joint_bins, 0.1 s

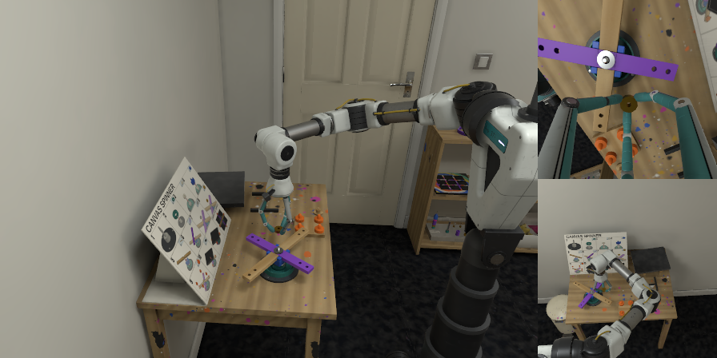R joints 64 43 -69 86 -110 91 -85, 553 -193 97, 0 0 -100, 56 -83 0, 23, tips 0 -16 199, 17 10 199, -16 9 199. Torso joints 436. Base. Camera 506 871 900, 7 -86 -50, -100 -7 0

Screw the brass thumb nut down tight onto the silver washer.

130 126 126 128 129 128 112 12 128 128 128 128 128 128 128 128 128 128 128 128 128
